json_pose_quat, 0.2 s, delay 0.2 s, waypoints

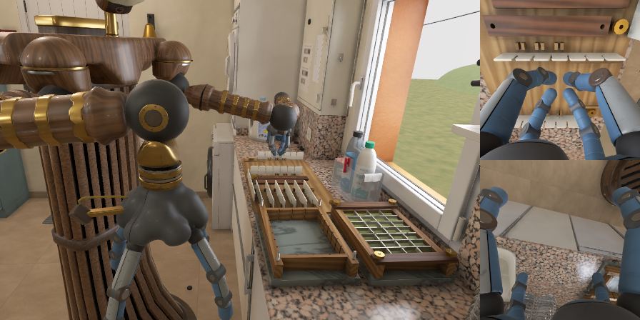R 615 -468 323, 0 0 -100, 0 100 0, 195, tips 0 -110 179, 109 0 179, 0 109 179, -109 0 179. L 357 772 138, 0 0 -100, -23 -97 0, 22, tips 0 21 179, 21 0 179, 0 -21 179, -21 0 179. Base. Camera 895 -788 697, -41 84 -35, 89 45 4
{"right": {"position": [0.615, -0.468, 0.323], "rotation": [0.001, 0.000, -1.000, 0.000], "gripper": 0.195, "thumb": [0.000, -0.110, 0.179], "index": [0.109, 0.000, 0.179], "middle": [0.000, 0.109, 0.179], "ring": [-0.109, 0.000, 0.179]}, "left": {"position": [0.357, 0.772, 0.138], "rotation": [0.000, 0.993, -0.117, -0.001], "gripper": 0.022, "thumb": [0.000, 0.021, 0.179], "index": [0.021, 0.000, 0.179], "middle": [0.000, -0.021, 0.179], "ring": [-0.021, 0.000, 0.179]}, "base": [0.000, 0.000, 0.000]}

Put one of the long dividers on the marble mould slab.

{"right": {"rotation": [0.000, 0.000, -1.000, 0.000]}, "left": {"position": [0.358, 0.770, 0.134], "rotation": [-0.002, 0.993, -0.117, -0.001]}}
